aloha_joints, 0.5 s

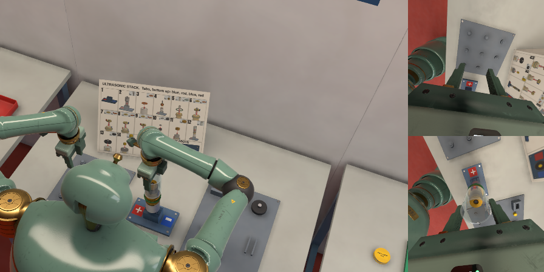R joints 89 14 -79 104 129 -126 -132, 405 -6 255, -1 0 -100, 100 -9 -1, 59. L joints 90 64 -85 122 123 -111 3, 403 279 224, 0 0 -100, 100 -2 0, 50. Torso joints 337. Base. Camera -391 -360 1641, 59 15 -79, 33 -94 7
[1.562, 1.111, -1.475, 2.134, 2.139, -1.931, 0.054, 0.45, 1.558, 0.242, -1.378, 1.813, 2.258, -2.192, -2.300, 0.53, 0.337, 0.000, 0.000, 0.000]

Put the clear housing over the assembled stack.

[1.563, 1.110, -1.475, 2.133, 2.139, -1.932, 0.054, 0.45, 1.494, 0.243, -1.385, 1.813, 2.179, -2.177, -2.321, 0.50, 0.337, 0.000, 0.000, -0.001]
